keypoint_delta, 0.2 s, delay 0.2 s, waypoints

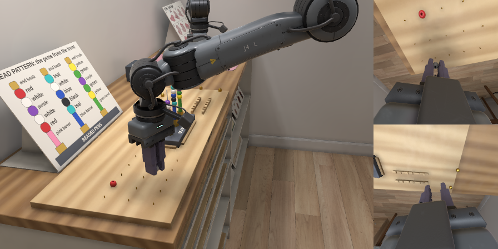R 38 353 1289, 0 100 0, 0 0 100, 26. L -88 417 673, 0 100 0, 64 0 77, 15. Base. Camera 502, -2 42 91, 100 4 0

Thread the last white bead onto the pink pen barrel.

R500501499500499500500499500 L505457581497499497503500503 B500500500
